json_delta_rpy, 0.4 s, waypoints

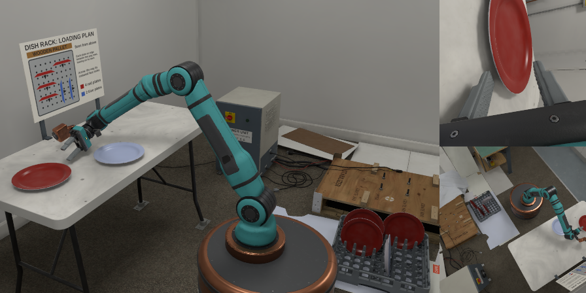R 820 348 799, -16 92 -35, -6 34 94, 52. Base. Camera -658 1268 1574, 53 -74 -42, -81 -59 0

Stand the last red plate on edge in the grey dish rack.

{"arm": {"position": {"x": -6.4, "y": 43.1, "z": -20.8}}}
